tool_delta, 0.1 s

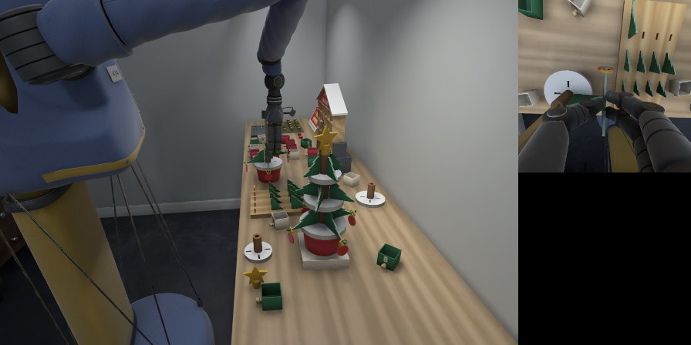R 34 423 1119, -5 100 -4, 2 -4 -100, 0, tips 0 -11 176, 15 9 177, -15 9 178. Base. Camera 611, -3 43 90, 100 6 0

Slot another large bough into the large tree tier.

R526463497500501500500t500519490i500485493m500484493 B500500500
